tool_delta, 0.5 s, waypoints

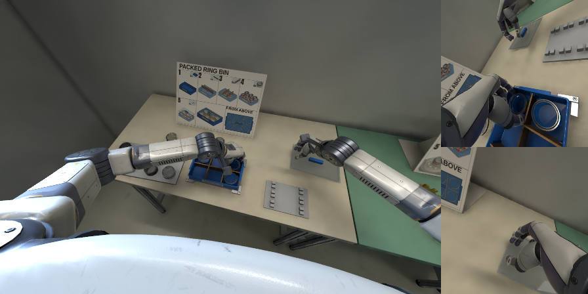R 334 604 403, -24 97 8, 33 0 94, 29, tips 15 25 125, 23 69 126, 6 69 125, -10 40 66, -21 39 59. L 60 630 363, 4 100 2, -86 5 -50, 34, tips 15 -13 124, 14 -80 125, 6 -45 63, -10 -43 55, -22 -42 51. Base. Head 9 54. Camera 672, 0 81 58, 100 0 0

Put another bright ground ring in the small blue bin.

R500500500500500499501t500500500i500500500m500500500r500500500l500500499 L452527456501500500511t501508500i501493500m500501510r500502507l500501506 B500500500 E496499
